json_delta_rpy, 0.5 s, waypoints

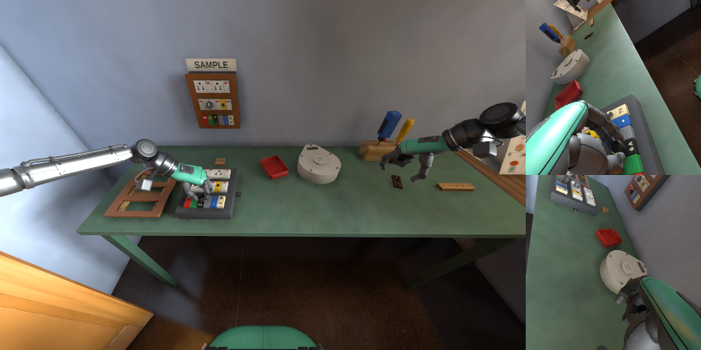R 524 -415 167, -3 -1 -100, 64 77 -3, 43, tips 15 7 119, 15 86 119, 6 44 74, -10 40 66, -22 39 59. L 508 212 70, -1 1 -100, -22 98 1, 9, tips 14 -32 124, 24 -58 125, 6 -54 126, -10 -43 56, -22 -42 51. Base. Head 0 38. Camera 133 1 538, 72 0 -70, 0 -100 0

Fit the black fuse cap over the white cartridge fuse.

{"right": {"position": {"x": 0.0, "y": -0.3, "z": 0.5}, "rotation": {"roll": 0.1, "pitch": 0.0, "yaw": 0.0}, "index": {"index_x": -0.1, "index_y": -0.2, "index_z": -0.2}, "middle": {"middle_x": 0.0, "middle_y": 0.1, "middle_z": -0.2}, "ring": {"ring_x": -0.1, "ring_y": 0.0, "ring_z": 0.1}, "little": {"little_x": 0.0, "little_y": 0.2, "little_z": -0.2}}, "left": {"position": {"x": -2.4, "y": -1.4, "z": 0.8}, "rotation": {"roll": -0.5, "pitch": -0.3, "yaw": -62.6}, "grip": 0.00, "thumb": {"thumb_x": 3.4, "thumb_y": -10.9, "thumb_z": -2.9}, "index": {"index_x": -1.7, "index_y": 8.6, "index_z": -3.1}, "middle": {"middle_x": 0.0, "middle_y": 3.9, "middle_z": -1.8}, "ring": {"ring_x": -0.1, "ring_y": -0.2, "ring_z": -0.3}, "little": {"little_x": 0.6, "little_y": 0.7, "little_z": 0.2}}, "base": {"forward": 0.1, "left": 0.1, "turn_left": 0.0}}
